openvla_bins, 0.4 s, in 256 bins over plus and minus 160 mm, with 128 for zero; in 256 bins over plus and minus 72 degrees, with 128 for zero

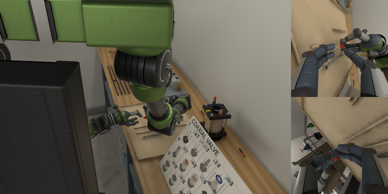R 10 116 1369, -61 62 50, 73 68 4, 0, tips 0 -8 129, 12 3 130, -12 8 131. L -42 114 1320, 72 7 69, 58 -62 -53, 24, tips 0 21 145, 12 -20 147, -12 -20 147. Base. Camera 1780, 1 -83 -55

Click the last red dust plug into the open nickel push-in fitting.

128 130 129 128 128 128 0 128 128 128 128 128 128 128 128 128 130 130 128 127 128 128 48 128 128 128 128 128 128 128 128 128 128 128 128
